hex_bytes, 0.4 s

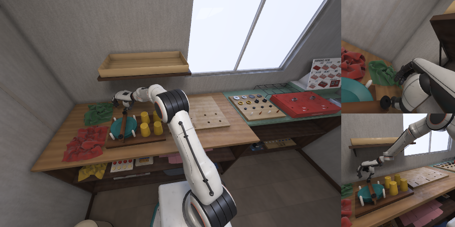R -402 610 688, -41 90 17, -83 -44 34, 48, tips 17 31 176, 34 100 178, 9 100 178, -14 58 94, -30 55 85. Base. Head -8 45. Camera 1590, 0 70 71, 100 0 0

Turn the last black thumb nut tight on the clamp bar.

7F37987C280080080097982E815805800800800800800800800800800800800800800800800800800
